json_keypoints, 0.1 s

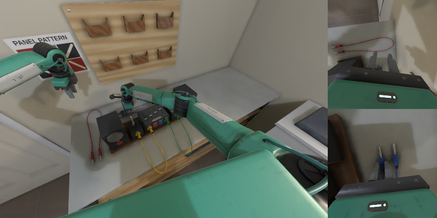R 697 110 16, -7 33 -94, 98 19 -1, 14. L 699 321 256, 11 20 -97, 99 -11 9, 32. Base. Camera 133 -20 635, 64 -19 -75, -28 -96 0
{"right": {"points": [705.9, 70.2, 128.4, 680.7, 106.9, 15.7, 713.6, 113.4, 15.4]}, "left": {"points": [685.5, 297.4, 372.4, 724.5, 318.2, 257.9, 673.5, 323.8, 253.1]}, "base": [0.0, 0.0, 0.000]}

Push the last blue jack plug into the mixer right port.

{"right": {"points": [705.6, 70.4, 130.7, 686.9, 108.4, 17.9, 707.0, 112.3, 17.8]}, "left": {"points": [685.5, 297.6, 372.3, 724.5, 318.5, 257.8, 673.5, 324.1, 253.0]}, "base": [-0.1, -0.2, 0.000]}
